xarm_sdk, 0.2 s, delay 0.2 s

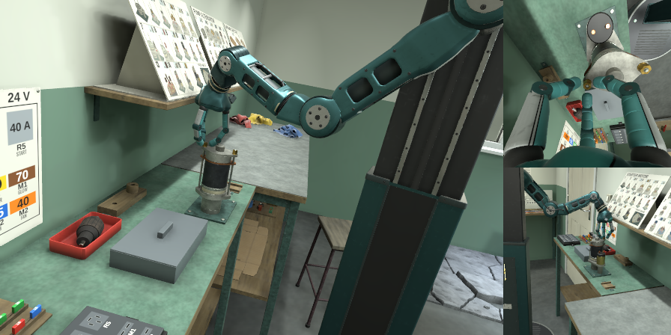R 47 -552 221, 2 -6 -100, 52 85 -4, 23, tips 0 -20 152, 17 10 153, -17 10 153. Base. Camera 821 -28 462, -86 -41 -31, -47 86 18
arm.set_servo_cartesian([47.2, -551.8, 220.6, -177.7, 2.9, 148.8])
arm.set_gripper_position(134)
arm.move_thumb(0.0, -20.0, 152.1)
arm.move_index(17.3, 10.0, 152.6)
arm.move_middle(-17.2, 9.9, 152.6)
base.move(0.0, 0.0, 0.0)

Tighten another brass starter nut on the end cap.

arm.set_servo_cartesian([46.4, -551.9, 216.9, -176.4, 2.3, 165.8])
arm.set_gripper_position(135)
arm.move_thumb(0.0, -19.7, 151.7)
arm.move_index(17.7, 10.0, 152.8)
arm.move_middle(-17.3, 10.1, 152.7)
base.move(-0.1, 0.0, 0.0)
